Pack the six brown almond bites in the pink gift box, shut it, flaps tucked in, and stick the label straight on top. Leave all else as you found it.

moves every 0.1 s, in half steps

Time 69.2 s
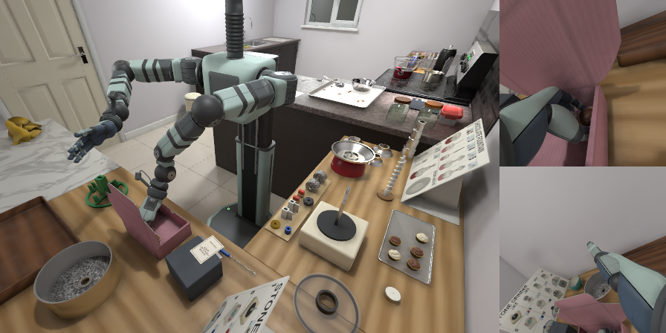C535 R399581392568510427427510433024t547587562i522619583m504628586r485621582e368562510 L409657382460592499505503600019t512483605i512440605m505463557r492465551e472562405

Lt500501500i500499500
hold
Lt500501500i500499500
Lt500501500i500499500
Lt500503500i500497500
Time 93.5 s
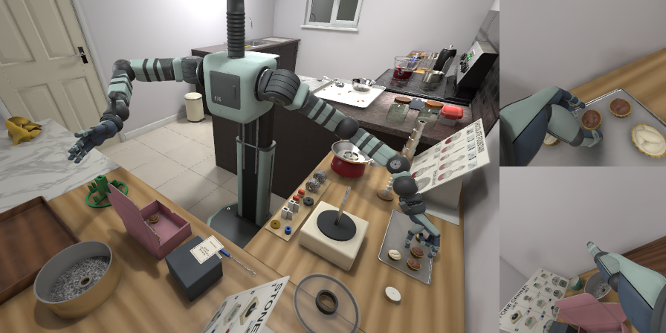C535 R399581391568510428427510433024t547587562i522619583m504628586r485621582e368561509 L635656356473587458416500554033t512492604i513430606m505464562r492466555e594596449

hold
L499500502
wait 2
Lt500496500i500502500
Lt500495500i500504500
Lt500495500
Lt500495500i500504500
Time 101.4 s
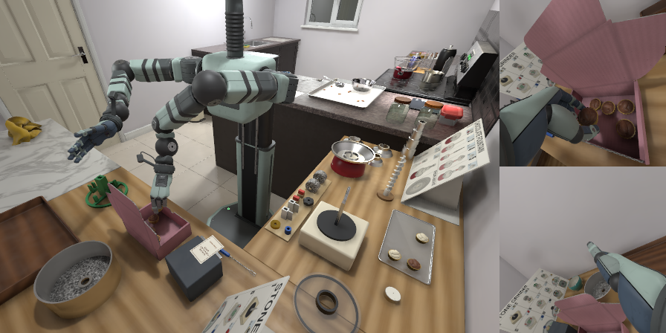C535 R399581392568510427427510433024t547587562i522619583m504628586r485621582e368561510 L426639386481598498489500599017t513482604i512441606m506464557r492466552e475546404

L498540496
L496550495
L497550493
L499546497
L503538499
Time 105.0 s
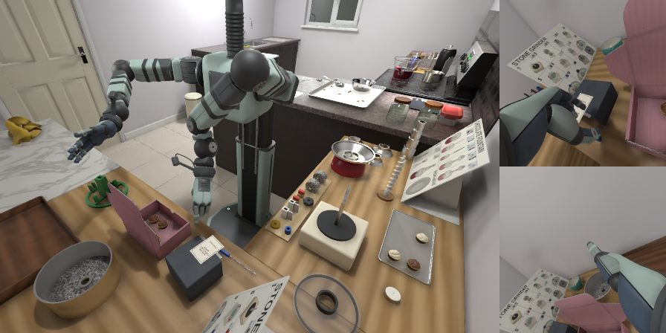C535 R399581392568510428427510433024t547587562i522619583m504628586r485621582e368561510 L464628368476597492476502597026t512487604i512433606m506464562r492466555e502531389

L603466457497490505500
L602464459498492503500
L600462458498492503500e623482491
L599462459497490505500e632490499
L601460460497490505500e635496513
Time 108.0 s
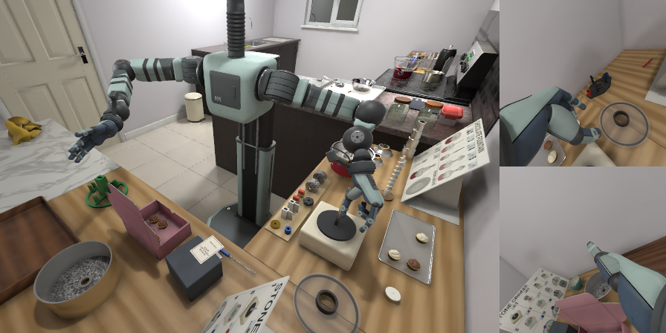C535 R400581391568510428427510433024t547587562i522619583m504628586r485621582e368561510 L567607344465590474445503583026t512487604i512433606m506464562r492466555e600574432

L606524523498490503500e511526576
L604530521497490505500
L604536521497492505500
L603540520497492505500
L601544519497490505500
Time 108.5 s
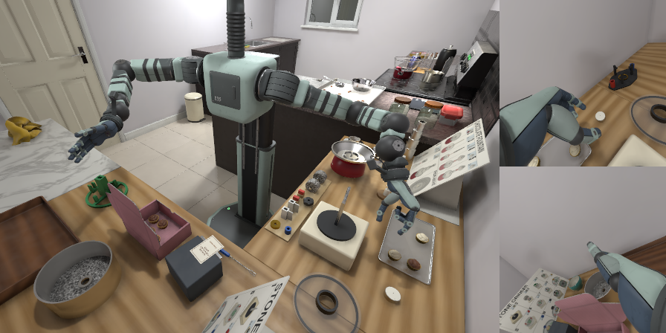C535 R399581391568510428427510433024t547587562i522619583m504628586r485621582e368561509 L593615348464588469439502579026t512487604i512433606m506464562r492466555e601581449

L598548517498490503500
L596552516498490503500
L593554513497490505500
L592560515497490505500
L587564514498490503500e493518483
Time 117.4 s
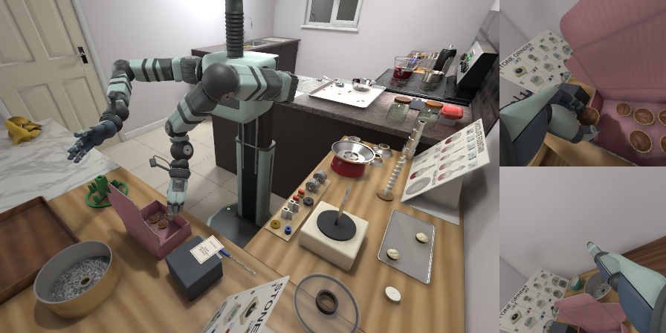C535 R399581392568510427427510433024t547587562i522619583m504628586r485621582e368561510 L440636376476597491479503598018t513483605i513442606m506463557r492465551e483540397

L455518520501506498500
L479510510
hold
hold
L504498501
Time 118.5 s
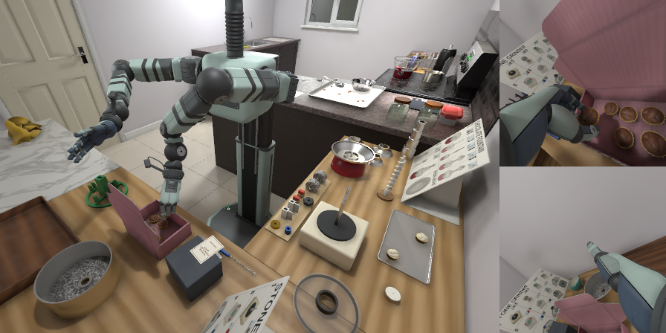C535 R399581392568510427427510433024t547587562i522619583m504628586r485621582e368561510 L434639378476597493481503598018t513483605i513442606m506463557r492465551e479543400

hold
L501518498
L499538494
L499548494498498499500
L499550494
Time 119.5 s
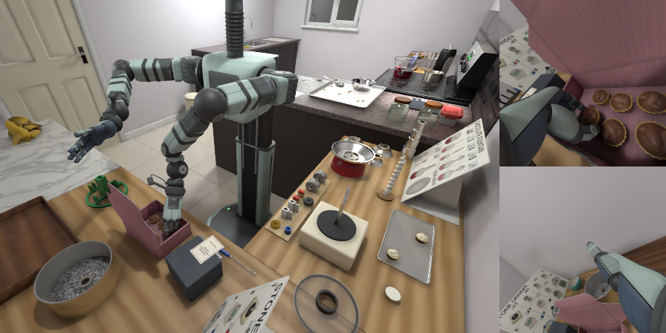C535 R399581392568510427427510433024t547587562i522619583m504628586r485621582e368561510 L433656377477597492480504598018t513483605i513442606m506463557r492465551e475557402

L502504501
hold
hold
hold
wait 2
Lt500497500i500503500
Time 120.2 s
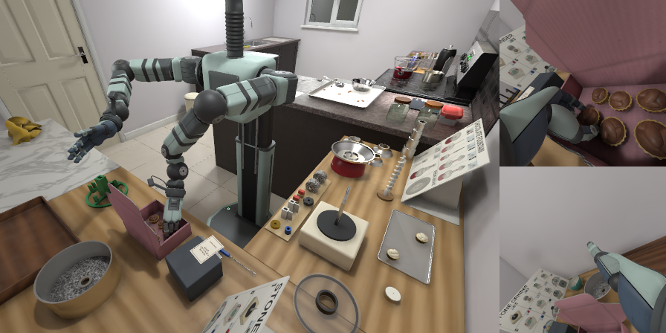C535 R399581392568510427427510433024t547587562i522619583m504628586r485621582e368561510 L433657377477597492481504598018t513483605i513442606m506463557r492465551e475558402

Lt500499500i500501500
Lt500501500i500499500
hold
Lt500501500i500499500
Lt500501500i500499500
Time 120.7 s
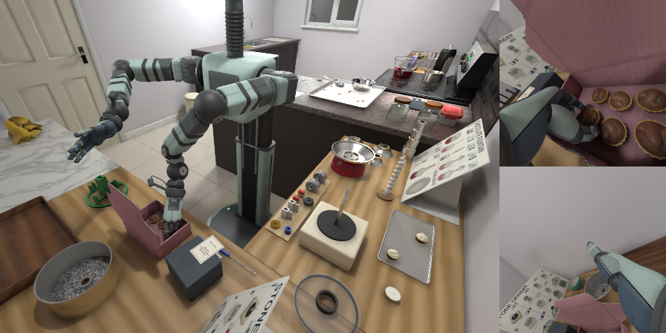C535 R399581392568510427427510433024t547587562i522619583m504628586r485621582e368561510 L433657377477597492480504598021t513485605i513440606m506463557r492465551e475558402

Lt500505500i500495500
Lt500505500i500493500m500500502r500501502
Li500495500m500501504r500501503
Lr500501503
Lm500500503r500500502
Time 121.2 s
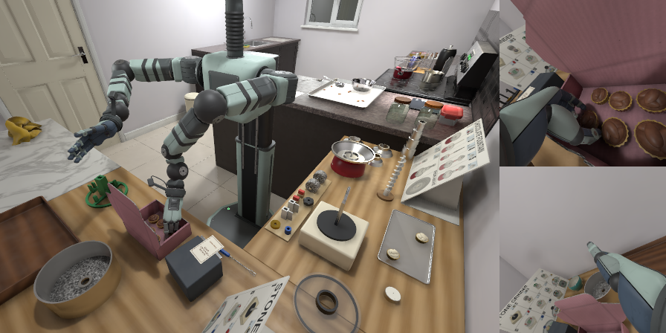C535 R399581392568510427427510433024t547587562i522619583m504628586r485621582e368561510 L433657377477597492480504598028t513489605i512434606m506464561r492466554e475558402

Lt500499500
L502486501t500498500r500500501
L502466501
L505442503
L508422506e520442489
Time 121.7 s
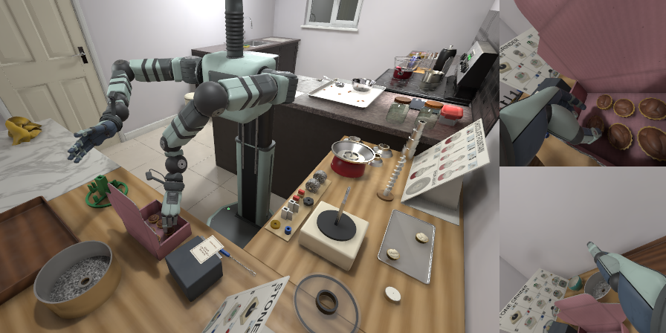C535 R399581392568510428427510433024t547587562i522619583m504628586r485621582e368561510 L433648377477597492481504598027t513488605i512434606m506463562r492466555e476552401

L512418511502504508500i500500499
L516430511505508521500
L519450511507510529500
L519470511507512532500
L519484511509514533500
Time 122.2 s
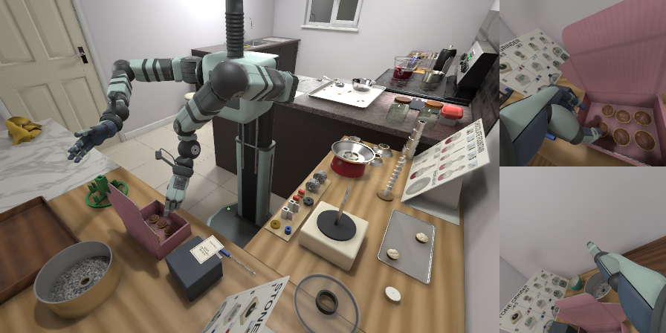C535 R399581392568510428427510433024t547587562i522619583m504628586r485621582e368561510 L437633381456590500489495599027t513488605i513434605m506463562r492466555e489538393

L518488510509514533500
L518488510509512533500
L518488510509512533500
L518488510509512533500
L516488511507514532500e593526467
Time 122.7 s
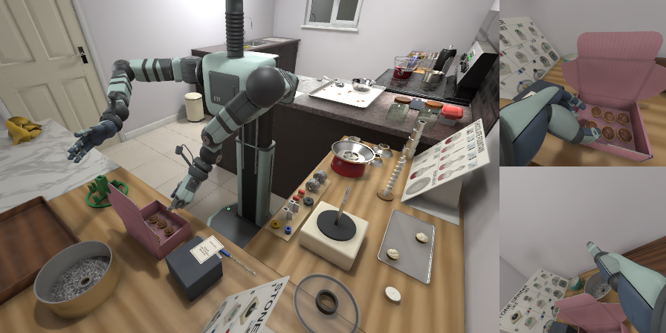C535 R399581392568510427427510433024t547587562i522619583m504628586r485621582e368561510 L439630383434574512502486599027t513488605i513434605m506463562r492466555e510539383

L516490511509514533500
L516488511509512533500
L516488511508514535500
L515488510508514535500
L515486510508514535500
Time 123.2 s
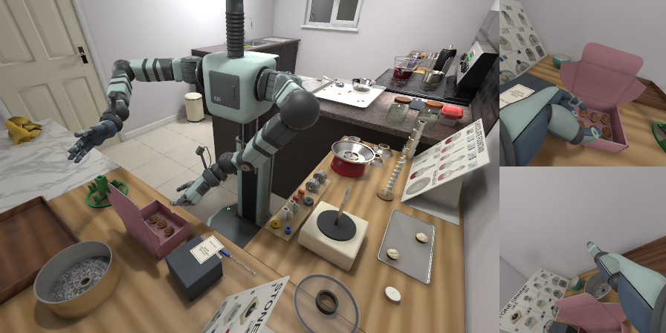C535 R399581391568510428427510433024t547587562i522619583m504628586r485621582e368561510 L443626387416547526520481596027t513488605i513434605m506463562r492466555e530550378

L512486511508514535500
L512488511506512533500
L512488511507512532500
L510490510506510526500
L509492508504508519500
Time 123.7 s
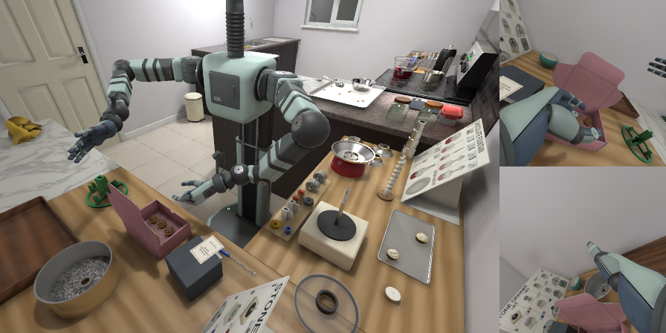C535 R399581391568510427427510433024t547587562i522619583m504628586r485621582e368561510 L446622389410521537534483592027t513488605i513434605m506463562r492466555e539562378

L504494505503504514500
L502498504
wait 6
L501498503
hold
hold
hold
Lt504498500i500497500m500500501
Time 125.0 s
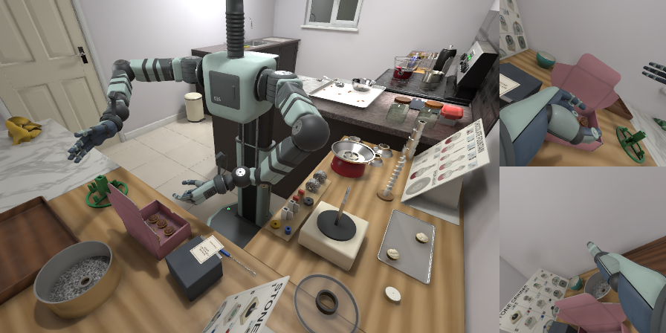C535 R399581391568510427427510433024t547587562i522619583m504628586r485621582e368561510 L446622390409516539536483592027t513488605i513434605m506463562r492466555e539565378

Lt524487499i501486499m499501513r500501506
Lt541468488i504462490m498476538r499493528
Lt541450474i506454481m497432537r496459545
Lt519442463i507463479m499414513r494421528
Lt496453467i507481486m500433490r495422502
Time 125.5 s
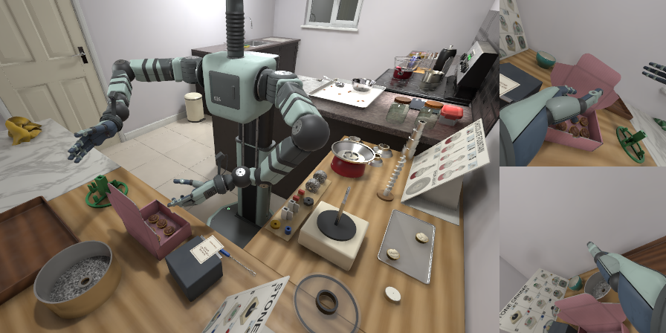C535 R399581391568510427427510433024t547587562i522619583m504628586r485621582e368561510 L446622390409516539536483592032t562442583i518388590m503406606r489431602e539565378

Lt487472480i505492492m501469484
Lm501490491r499483488
Lt494495497i501498498m500494494r499492492
R512500494 L502504501t496498499
R531504480 L501512503
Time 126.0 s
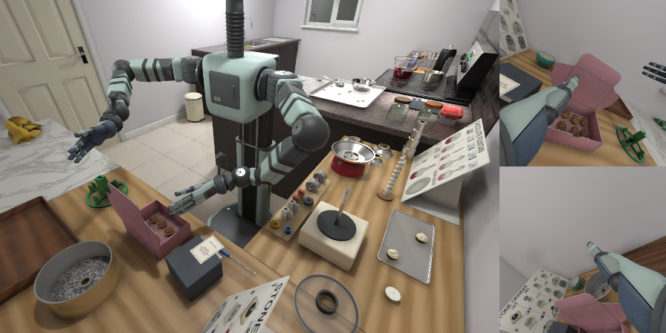C535 R400581391568510427427510433024t547587562i522619583m504628585r485621582e368561509 L446622390409517539536483592025t548413563i523379581m504372587r485380583e539565378

R555510463 L501520503i500500499m500499499
R574514446 L502526501i500499498
R585516437 L503528499
R587514438 L502528501i500499499
R574512449e529524420 L502522504
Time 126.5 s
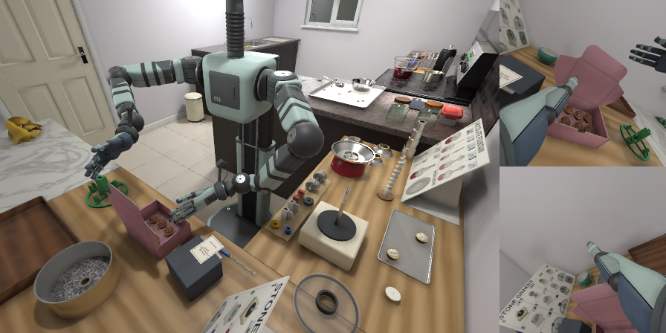C535 R419585376568510428427510432024t547587562i522619583m504629585r485621582e372564488 L446629389409516538536483592025t547413563i523380583m503372586r485379582e537571378

R554508464e523518446 L501516506
R533504481 L499508504i500498498
R513500495
L501500503
hold
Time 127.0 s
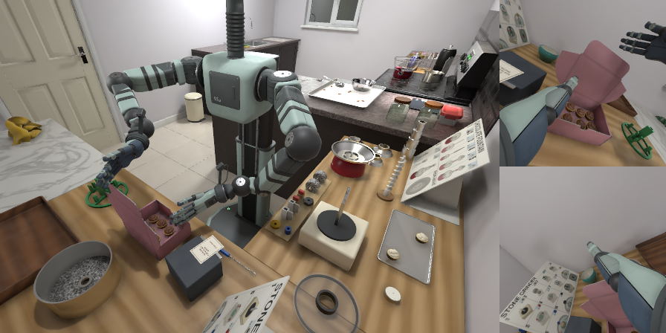C535 R427587371568510427427510433024t547587562i522619583m504629585r485621582e375566480 L446632390409516538536483592025t547413563i523379581m503372586r485379582e536573379

hold
R502512501 L500512500
R503524499 L500526500
R504526505 L502532501
R508520513 L502528501
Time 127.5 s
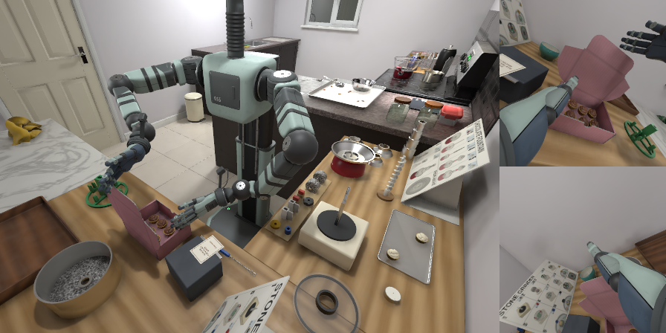C535 R427591371568510427427510433024t547587562i522619583m504629585r485621582e376569479 L446636389409516539536483592025t547413563i523379581m503372586r485379582e534577379

R514514519 L502516501
R514510522498500499500 Lr497500500
R517512524496500499500 Lr497500500
R518514527r500501500 Lr496500500
R518518527494500501500 Lr495499500
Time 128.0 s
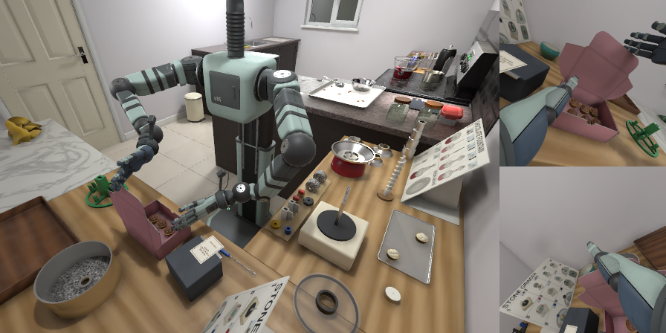C535 R431594376568509427427508432024t547587562i522619583m504628585r487622581e376572480 L446638389409516538536484592025t547413563i523379581m503372586r490380583e534578380

R518520527491500499500r497499501 L501502503r494499500
R519524525491498499500r496500500 Lr493498498
R517530524491498499500r493500500 Lr492498497
R516534523491500499500r491500500 Lr492499499
R514538522492500497500m499500500r489500500 Lr492499498
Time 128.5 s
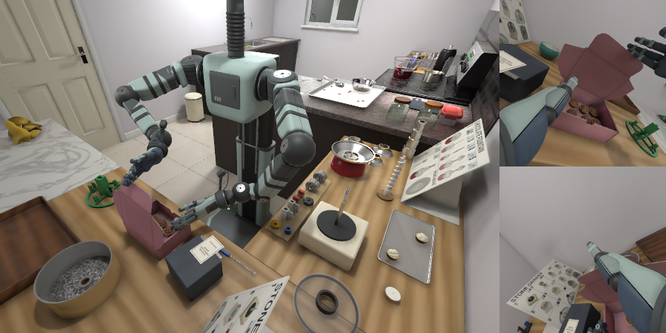C535 R435598383568502427427500432024t547587562i522619583m505629585r494622581e378581481 L446638389409516538536485592025t547413563i523379581m503372586r489378582e533578380

R511542515491498496500r487500500e518552505 Lr491500499
R508538510489498495500r490500499 Lr490498496
R506534509491500496500r492499500 Lr490499497
R504534505494500498500 Lr490498497
R501534498 Lr490498497
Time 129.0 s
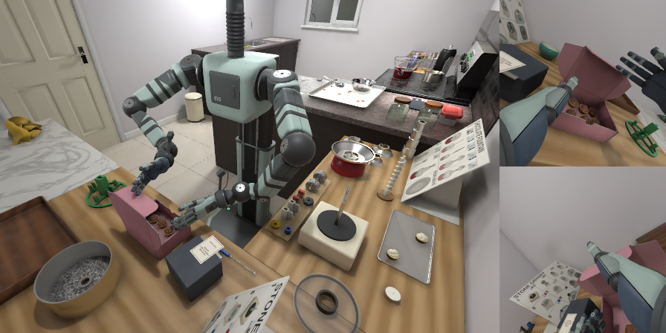C535 R437608386568496427427495432024t547587562i522619583m504629585r482621582e382592482 L446638390409516538536485592025t547413563i523379581m503372586r487379583e533578380

R498530496 Lr490498496
R499520497r498500500
R500504500
R501480503r499500500 Lr490498496
R497456505 L506502499r490497496
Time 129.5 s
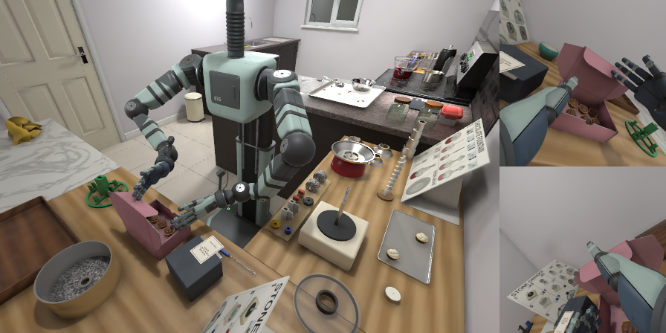C535 R437610385568495427427495432024t547587562i522619583m504629585r482621582e383593482 L446638390409516539536485592025t547413563i523379581m503372586r486380583e533578380

R487432498r500501499 L506486499
R475422495504502498500 L508466496504498498500
R452438510515506496500r502501499 L514444480505496496500r493499497
R431464530527512497500r503500500 L517430465506494492500r503500500
R422482538532514496500e460434575 L516436445509488484500r506501502
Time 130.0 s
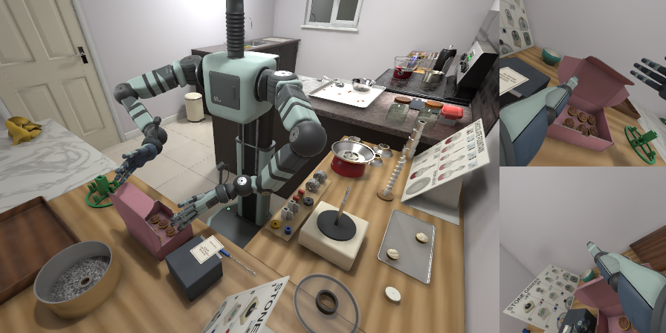C535 R428596386566500425425502434024t547587562i522619583m504629585r483622581e373577489 L448629386409518537534482592025t547413563i523379581m503372586r476377579e539566378

R423494537531512494500e471440570 L512452426512484479500r507501502
R428510523531512494500 L506462414513484475500r506501502
R434526508532514496500 L496466412512484476500
R441542491534514497500 L474474426510486482500
R449554479532514496500 L453482448505490489500
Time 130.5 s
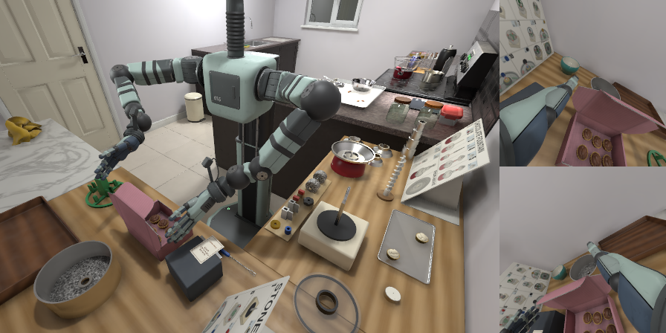C535 R407601391555523420417525450024t547587562i522619583m504629585r485622582e369563500 L447618363410533527516466593025t547413563i523379581m503372586r485378582e541544380

R462560471529514496500 L450492470
R477562470525510495500 L461498485
R500550476516506499500 L482500497
R516534484 L496498502500500500500
R516514494
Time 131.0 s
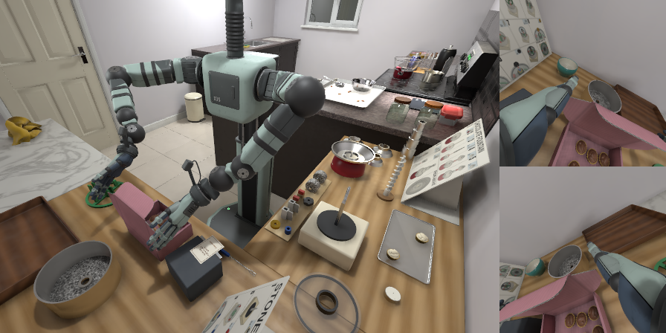C535 R402615384550536421414535462024t547587562i522619583m504629585r485622582e371563489 L438617359410535526513465593025t547413563i523379581m503372586r485378582e533542379

R507502500
hold
hold
R509500494 L494498505500502500500
R518500488500502500500 L488496511500504500500
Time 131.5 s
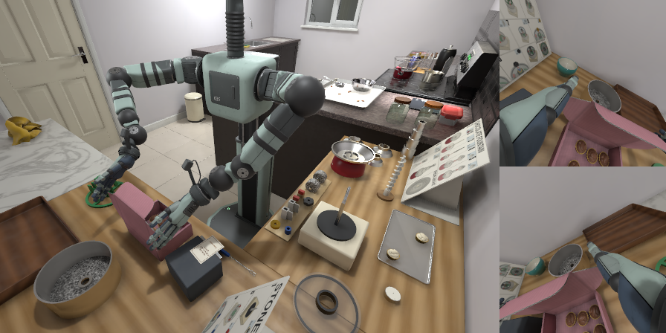C535 R403616383550536421414535462024t547587562i522619583m504629585r485622582e372564488 L438617359410535526513465593025t547413563i523379581m503372586r485378582e532542379

R520500489 L491496513
R518502498500502500500 L498498513
R515502503 L501500513
R513500506e500512500 L503500514
R510500507e500508500 L503500514
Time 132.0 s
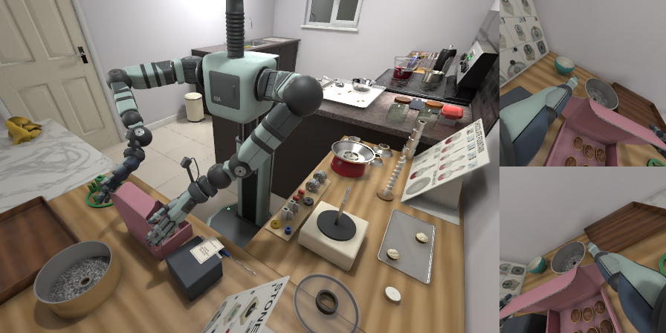C535 R408616382548536420414535464024t547587562i522619583m504629585r485622581e373565485 L437617362410535527514465593025t547413563i523379581m504371586r485377581e531542379

R510500507r500499501e501506498 L503500514
R513500506r500499502e502506497 L503502514
R514502507e502506497 L501502516r500502502
R517502507r500497504e502502494 L502500518e504510498
R519500508 L504500519m500501502r500503503e506508499
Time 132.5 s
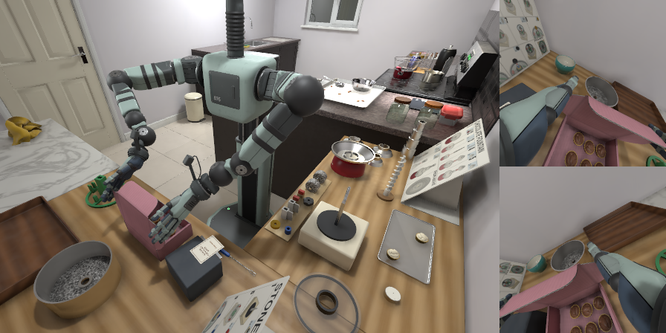C535 R410617384547536420413535464025t547587562i522619583m504629585r485625578e373566485 L438617365410536526514466593026t547413563i523379581m504370584r485377580e532542379

R523500509r501495506 L506502523
R526500511m500500501 L503502527r500503503
R529500511r501496505 L501500530m500502502r500503503
R531502507i501501498m500499502r500497503 L497502532m500501501r500502502
R535502502i501502497m500499501 L494502533m500501501r500501502
